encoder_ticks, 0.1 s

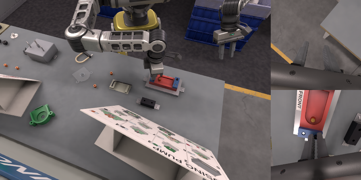R joints 92 14 -86 90 -88 94 -11, 431 -4 69, 0 0 -100, 100 -4 0, 7. L joints 69 81 -57 130 -108 91 44, 395 345 101, 40 14 -90, 0 -99 -16, 34. Torso joints 292. Base. Camera 838 -137 673, -50 6 -86, 16 99 -2
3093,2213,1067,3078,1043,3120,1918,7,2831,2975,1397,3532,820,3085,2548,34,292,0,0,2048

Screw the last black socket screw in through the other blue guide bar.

3093,2212,1063,3077,1044,3117,2264,0,2831,2974,1397,3532,820,3085,2547,34,291,0,0,2048
